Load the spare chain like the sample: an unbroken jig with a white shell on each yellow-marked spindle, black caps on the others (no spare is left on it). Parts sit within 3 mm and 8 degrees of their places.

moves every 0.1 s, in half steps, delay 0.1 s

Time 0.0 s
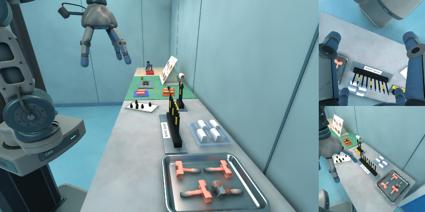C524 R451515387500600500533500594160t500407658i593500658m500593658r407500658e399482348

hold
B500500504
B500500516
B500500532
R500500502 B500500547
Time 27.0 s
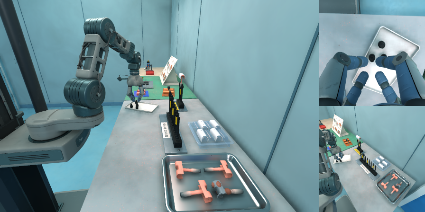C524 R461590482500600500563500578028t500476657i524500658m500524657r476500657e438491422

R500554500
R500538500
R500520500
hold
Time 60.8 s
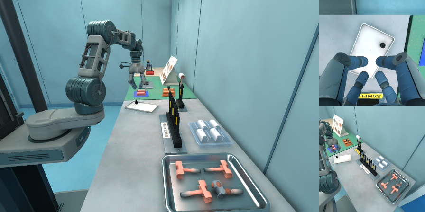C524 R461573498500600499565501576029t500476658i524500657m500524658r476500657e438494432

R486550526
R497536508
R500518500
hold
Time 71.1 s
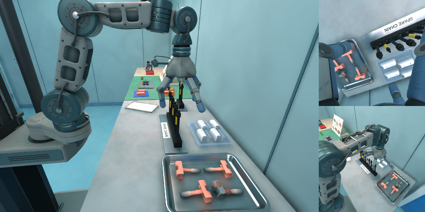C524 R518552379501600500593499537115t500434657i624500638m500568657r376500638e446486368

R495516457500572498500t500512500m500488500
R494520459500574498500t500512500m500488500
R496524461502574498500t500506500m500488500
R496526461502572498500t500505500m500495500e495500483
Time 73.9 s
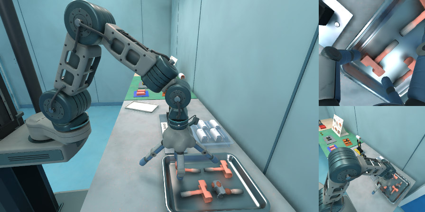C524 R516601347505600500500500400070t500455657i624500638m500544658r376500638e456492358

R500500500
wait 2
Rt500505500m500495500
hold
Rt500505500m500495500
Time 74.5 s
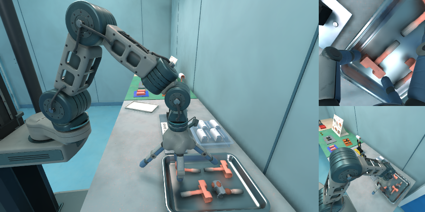C524 R516602347505600500500500400065t500458658i624500638m500542658r376500638e457492358

Rt500505500m500495500
Rt500505500m500495500
Rt500505500m500495500
Rt500501499i499500501m500497499
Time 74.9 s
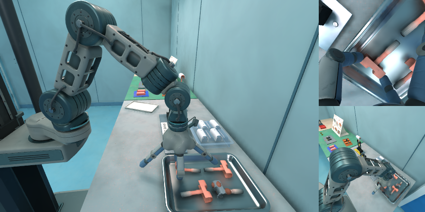C524 R516602347505600500500500400055t500463658i624500638m500537658r376500638e457492358

Rt500504498i496500504m500492497r503500503
Rt500505498i493500506m500491497r507500506
hold
Ri493500505r507500505
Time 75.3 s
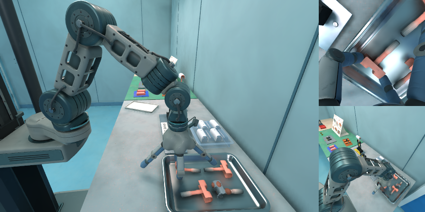C524 R516602347505600500500500400054t500463657i620500642m500536657r380500642e457492358

Ri493500505r507500505
Ri493500505r507500505
R500496500t500507498i493500505m500490497r507500505
R500480500t500511496i493500505m500483494r507500505
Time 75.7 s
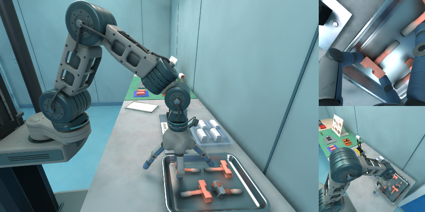C524 R516602347505600500500500400054t500463657i612500648m500536657r388500648e457492358

R500458500500496498500t500514495i493500504m500478492r507500504e477488494
R499432504499482494500i494500504r506500504
R499416506498466486500i495500503m500478491r505500503
R498420512495450479500i495500502r505500502
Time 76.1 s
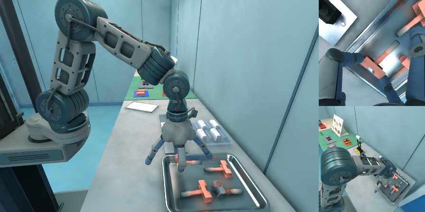C524 R516591348509600500508499400052t500465656i604500653m500536657r396500653e451489357

R496432514492438474500i498500501r502500501
R495444515488432472500i498500501r503500501
R497448518485432469500i497500501r503500501
R497448520481434469500
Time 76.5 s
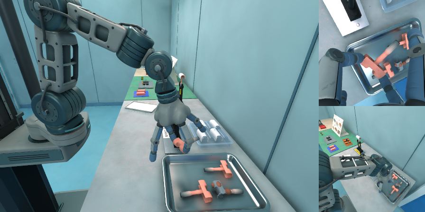C524 R516577351528596501549487414052t500464656i601500655m500536657r400500655e435484358

R497448522476434470500
R497450522473436469500
R498452524471438469500
R498454526466442470500
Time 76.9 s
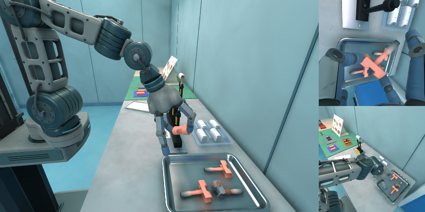C524 R516566355548587503576459450052t500464656i598500655m500536657r402500655e420482358

R498454528464444470500
R497454530460444469500
R498454528459446467500
R497456530455450466500
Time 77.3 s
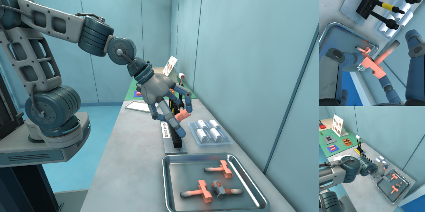C524 R516556361566575504575434497052t500464656i598500655m500536657r402500655e406483357

R497458532450452468500e453514480
R499458534449456467500
R499460534447458467500e470514471
R498460538445462467500e485510457
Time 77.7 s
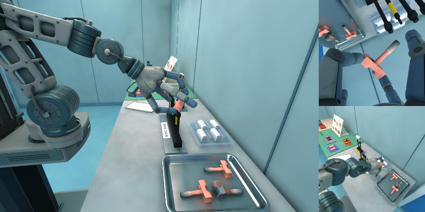C524 R516547368581559505551426545052t500464656i598500655m500536657r402500655e396486353

R498462538442464468500e505500444
R498464538440468468500e529490446
R500468540439472466500e543484462
R498472548439474466500e552482490
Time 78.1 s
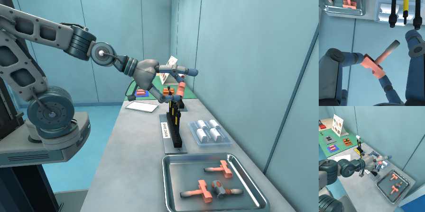C524 R515538376591541506519446582052t500464656i598500655m500536657r402500655e397486343

R500476553439478466500e558482519
R499488559440482468500e564484553
R498506561446486471500e564490583
R500536553463492480500e557504602
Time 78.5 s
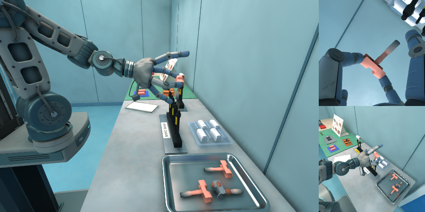C524 R515534387598521507496485599052t500464656i598500655m500536657r402500655e408482346

R498560536480496489500e546520605
R499562518e532526580
R499546504498500498500e516524549
R500526498
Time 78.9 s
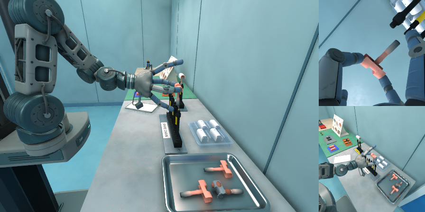C524 R515544394599514507493500600052t500464656i598500655m500536657r402500655e418485365

hold
hold
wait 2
R500502500
R500506500
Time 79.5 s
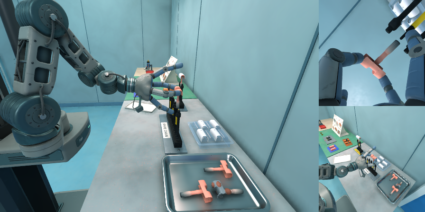C524 R515547393599514507493500600052t500464656i598500655m500536657r402500655e419487368

R500508500e494506501
R500508500
R498506498
R500506500
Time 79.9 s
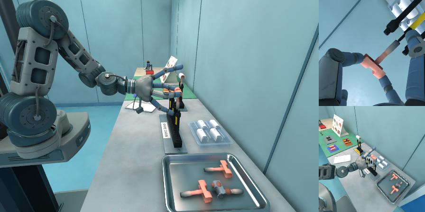C524 R515548393599514507493500600052t500464656i598500655m500536657r402500655e418488369

R500508500
R500510500
R500512500
R500512500
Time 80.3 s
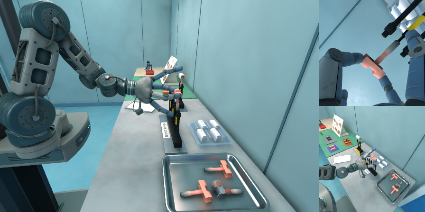C524 R515550393599514507493500600052t500464656i598500655m500536657r402500655e419489370

R500512500
R500512500
R500512500
R500510500
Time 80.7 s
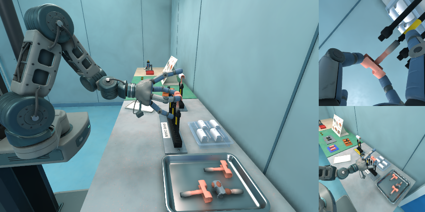C524 R515552393599514507493500600052t500464656i598500655m500536657r402500655e420490372

hold
hold
hold
Rt500506498m500488496
Rt500499500m500499500
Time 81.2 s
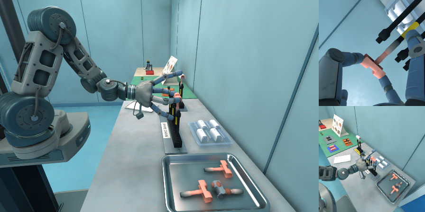C524 R515554393599514507493500600053t500464656i598500655m500536657r402500655e420491373

Rt500498500m500502500
Rt500497500m500504500
Rt500496500m500504500
Rt500497500
Ri512500493m500503500r488500494
Rt500499501i515500492r485500491
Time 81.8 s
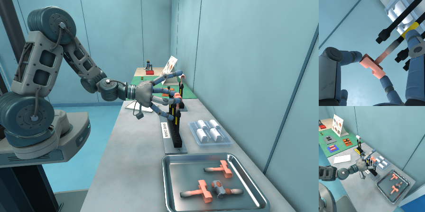C524 R515554393599514507493500600062t500459657i598500655m500540657r402500655e420491373

Rt500499501i519500488m500502500r482500489
Ri515500490r484500489
Rt500499500i511500491
Ri507500494r494500494
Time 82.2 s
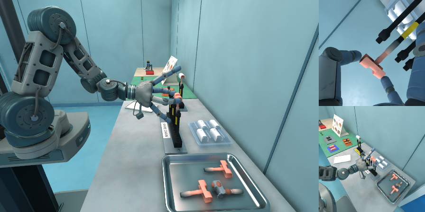C524 R515554393599514507493500600066t500458658i617500644m500542657r383500644e420491373

hold
Rr498500498
Ri501500499
R496500499t500498500m500502500r499500499
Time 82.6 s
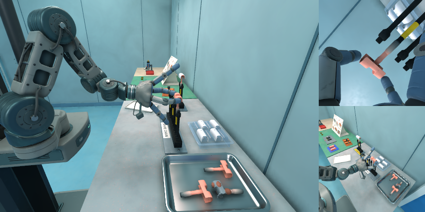C524 R515554393599514507493500600066t500457657i623500639m500543657r377500639e420491373

R478498498
R458494497
R446490497e454492486
R446490493500500502500e460488483
